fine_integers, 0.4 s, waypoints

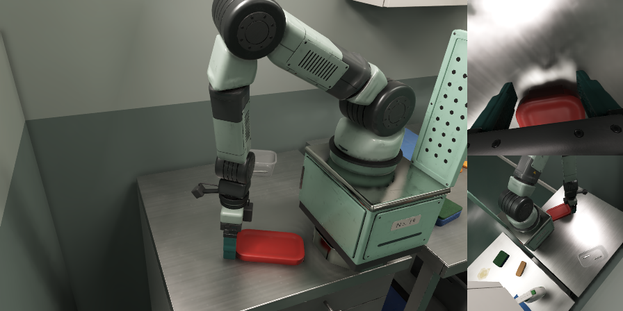R 300 -86 894, 1 0 -100, -46 -89 0, 83. Camera 562 548 1541, -33 -80 -50, -93 36 3
29952,-8592,89355,-30521,7370,-90,8293

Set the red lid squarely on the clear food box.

29941,-8584,89375,-30520,7365,-87,4219
